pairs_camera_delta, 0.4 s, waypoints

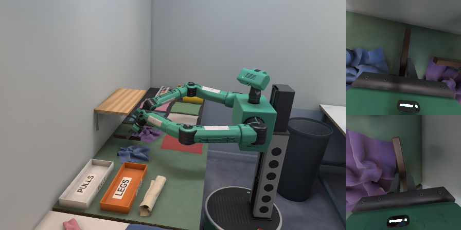R -285 72 2074, -61 70 37, -78 -60 -15, 17. L -301 146 1898, -61 68 41, 17 -39 91, 17. Base. Camera 1754, 5 -92 -39

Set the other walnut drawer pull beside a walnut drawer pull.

R: position x=+136 y=-13 z=-54 rotation rx=-0.7 ry=+2.6 rz=-0.4 grip=-4 | L: position x=+130 y=-13 z=-65 rotation rx=-1.2 ry=+19.2 rz=+8.2 grip=-4 | base forward=+0 left=+0 turn_left=+0.0
